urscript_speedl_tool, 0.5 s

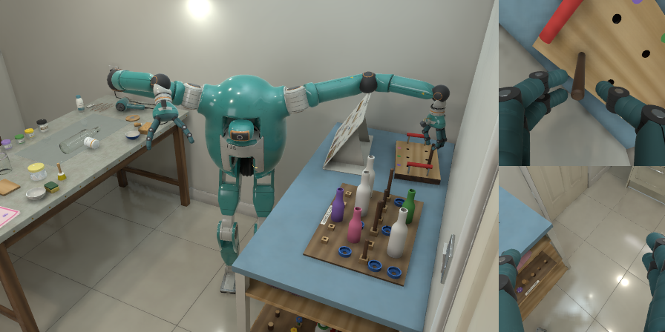R -285 688 1317, 19 65 -74, -97 0 -25, 126, tips 0 -75 146, 12 74 147, -12 74 147. L 788 882 1642, 7 100 -1, -38 3 92, 29, tips 0 23 145, 12 -22 146, -12 -23 147. Base. Camera 1037, -1 51 86, 100 1 0

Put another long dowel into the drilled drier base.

speedl(in_tool([0.000, 0.000, 0.000, 0.00, 0.00, 0.00]), a=5) # right
rq_move(0) # right
set_thumb([0.000, 0.000, 0.000]) # right
set_index([0.000, 0.000, 0.000]) # right
set_middle([0.000, 0.000, 0.000]) # right
speedl(in_tool([0.003, -0.015, -0.086, 0.01, 0.00, 0.10]), a=5) # left
rq_move(185) # left
set_thumb([0.000, 0.005, 0.000]) # left
set_index([0.000, -0.004, 0.000]) # left
set_middle([0.000, -0.005, 0.000]) # left
set_base([0.000, 0.000, 0.000])
